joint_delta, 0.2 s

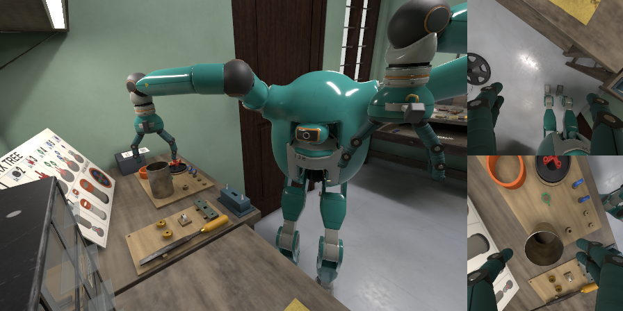R joints 132 15 106 100 73 89 -28, 432 -479 151, 0 0 -100, -54 84 0, 99, tips 0 -60 146, 12 56 146, -12 57 147. L joints 126 67 -77 100 -68 97 -27, 482 160 216, 0 0 -100, 0 -100 0, 126, tips 0 75 145, 12 -74 147, -12 -74 147. Torso joints 413. Base. Camera 938 59 415, -83 -41 -38, -41 91 -8

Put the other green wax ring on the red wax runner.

R508509503518492488448485t500506500i500487500m500488500 L502500501500501502501500 T499 B500500500
